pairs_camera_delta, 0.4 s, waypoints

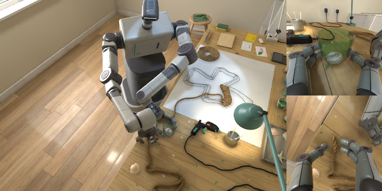R 23 249 989, 4 63 78, 98 -16 8, 32, tips 0 -25 146, 12 24 147, -12 24 146. L 144 195 1018, 58 72 -39, -82 47 -34, 62, tips 0 42 146, 12 -40 146, -12 -36 146. Camera 945, -4 -63 -77

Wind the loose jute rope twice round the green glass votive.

R: position x=+0 y=+3 z=+3 rotation rx=-0.1 ry=+0.0 rz=+0.0 grip=-2 thumb thumb_x=+0 thumb_y=+2 thumb_z=+0 index index_x=+0 index_y=-2 index_z=+0 middle middle_x=+0 middle_y=-2 middle_z=+0 | L: position x=+0 y=+0 z=+0 grip=-15 thumb thumb_x=+0 thumb_y=-17 thumb_z=-2 index index_x=+0 index_y=+13 index_z=-2 middle middle_x=+0 middle_y=+14 middle_z=-2
